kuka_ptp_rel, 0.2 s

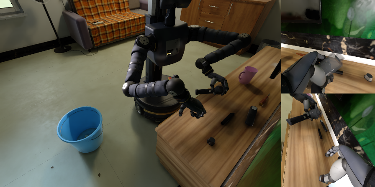R joints 55 39 -29 89 77 -91 -28, 583 -224 617, 0 0 -100, 50 87 0, 75, tips 15 2 125, 24 92 125, 6 92 125, -10 40 66, -21 39 60. L joints 94 28 -112 127 22 -98 161, 532 63 596, 59 -35 -72, -69 -69 -22, 24, tips 14 -24 123, 22 -64 124, 4 -62 125, -12 -68 121, -26 -75 109. Torso joints 288. Base. Camera 858 -634 1171, -66 32 -68, 46 89 -2

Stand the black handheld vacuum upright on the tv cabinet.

R: PTP_REL {A1 -0.64, A2 0.13, A3 0.04, A4 0.20, A5 -0.13, A6 0.47, A7 -0.23}
R: GRIP(75.0)
L: PTP_REL {A1 -8.55, A2 1.10, A3 3.41, A4 1.78, A5 -11.18, A6 -6.93, A7 2.48}
L: GRIP(9.1)
SET_torso({t1 4.8})
